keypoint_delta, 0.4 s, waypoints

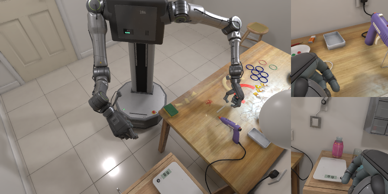R -53 833 412, 52 85 1, 40 -24 -88, 30, tips 19 23 128, 19 89 130, 8 52 89, -12 48 79, -25 47 71. L 606 1024 721, -35 90 -27, -61 0 80, 11, tips 20 -35 128, 21 -77 130, 7 -52 88, -12 -48 79, -25 -46 71. Camera 1052, 0 79 61, 100 0 0

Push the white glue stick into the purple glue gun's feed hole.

R508497502498502504504499497t500500500i500500500m500500500r500500500l500500499 L466508494506501496501501504t500500500i499500500m500500500r500500499l500500500
